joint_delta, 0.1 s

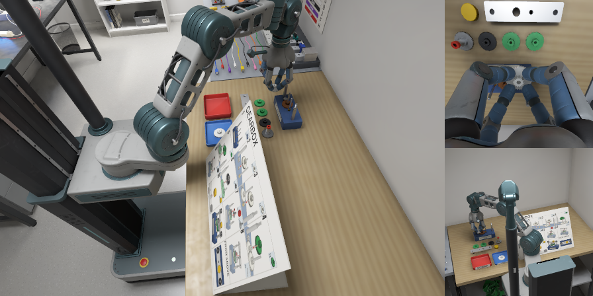R joints 11 -48 37 68 1 75 -9, 603 248 980, 0 0 -100, 71 71 0, 23, tips 0 -21 158, 21 0 158, 0 21 158, -21 0 158. Torso joints 580. Base. Camera 372 -467 1553, 1 61 -80, 99 -9 -5

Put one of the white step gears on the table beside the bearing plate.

R473480516520492466554485t500509496i486500493m500487494r514500494 B500500500
